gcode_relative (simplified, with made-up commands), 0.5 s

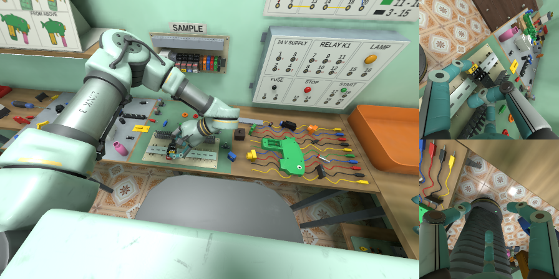R 199 -502 159, 0 0 -100, -100 0 0, 73, tips 0 -45 147, 38 22 147, -38 22 147. L 386 184 85, -6 79 -61, 9 62 78, 63, tips 0 -27 106, 41 -19 148, -41 -19 148. Base. Head 7 55. Camera 96 6 545, 57 7 -82, 12 -99 0

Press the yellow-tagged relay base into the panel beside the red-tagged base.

T1 G91 G1 X0.0 Y0.0 Z0.0 A0.0 B0.0 C0.0 S73.4
T2 G91 G1 X3.3 Y1.9 Z-9.3 A0.1 B-0.4 C0.5 S47.6
